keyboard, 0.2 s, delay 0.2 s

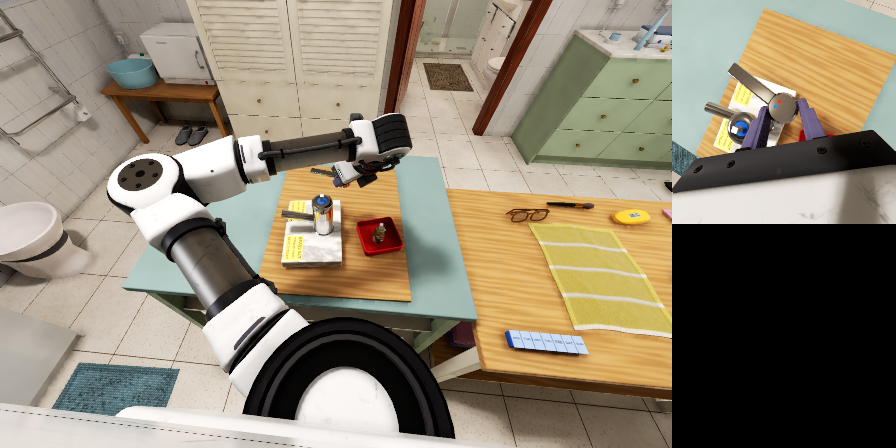R 23 434 480, -30 83 47, 84 0 55, 39. Camera 623, 0 79 61, 100 0 0

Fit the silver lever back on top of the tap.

> a19 r5 s19 q6 x39
